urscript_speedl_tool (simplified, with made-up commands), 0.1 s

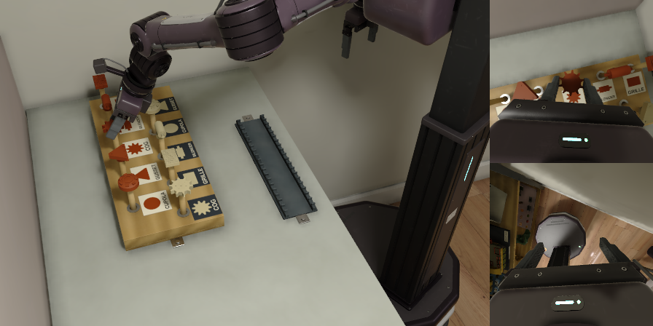R 325 920 1454, 0 100 0, 71 0 70, 110. L -294 870 1038, -50 87 0, -1 0 100, 47. Base. Camera 1788, 0 69 72, 100 0 0

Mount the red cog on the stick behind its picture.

right: speedl(in_tool([-0.001, 0.005, 0.000, 0.00, 0.00, 0.00]), a=5)
right: rq_move(0)
left: speedl(in_tool([-0.020, 0.003, 0.039, 0.00, 0.00, 0.00]), a=5)
left: rq_move(170)
set_base([0.000, 0.000, 0.00])
